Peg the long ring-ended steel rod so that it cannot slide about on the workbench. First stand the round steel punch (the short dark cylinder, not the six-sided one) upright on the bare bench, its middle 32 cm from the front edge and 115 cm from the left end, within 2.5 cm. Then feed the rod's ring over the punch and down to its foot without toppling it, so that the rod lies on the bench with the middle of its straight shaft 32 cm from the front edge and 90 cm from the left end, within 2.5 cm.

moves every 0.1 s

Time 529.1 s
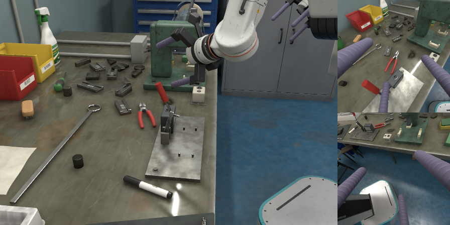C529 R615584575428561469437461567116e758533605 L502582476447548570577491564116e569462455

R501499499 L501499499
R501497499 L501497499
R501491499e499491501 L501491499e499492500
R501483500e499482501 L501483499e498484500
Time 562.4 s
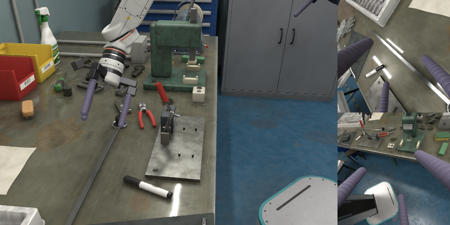C529 R615559575428561468437461567116e758508605 L450608438476574437432533565115e522483459

hold
hold
hold
L501499500
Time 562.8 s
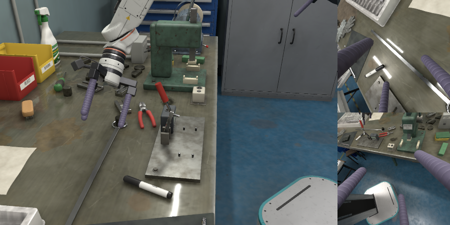C529 R615559574428561469437461567116e758508605 L450608438476574437432533565115e522483459

hold
hold
hold
hold
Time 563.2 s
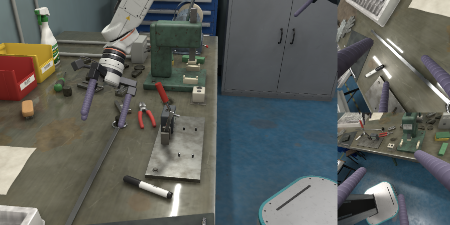C529 R615559574428561469437461567116e758508605 L450608438476574437432533565115e522483459

done
